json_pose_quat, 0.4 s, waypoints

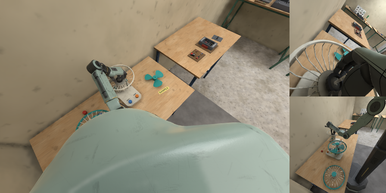R 675 -52 179, 0 -1 -100, 19 -98 1, 46, tips 19 23 148, 31 88 150, 8 88 149, -14 52 67. Base. Camera 88 -26 915, 42 -19 -89, -40 -92 0
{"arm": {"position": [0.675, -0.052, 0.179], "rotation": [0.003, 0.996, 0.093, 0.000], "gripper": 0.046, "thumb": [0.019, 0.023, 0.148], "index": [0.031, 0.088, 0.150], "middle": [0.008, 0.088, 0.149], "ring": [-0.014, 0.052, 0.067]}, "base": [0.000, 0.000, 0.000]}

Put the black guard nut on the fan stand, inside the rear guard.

{"arm": {"position": [0.675, -0.051, 0.182], "rotation": [-0.001, 0.994, 0.110, 0.001], "gripper": 0.049, "thumb": [0.019, 0.022, 0.148], "index": [0.031, 0.090, 0.150], "middle": [0.008, 0.090, 0.149]}}
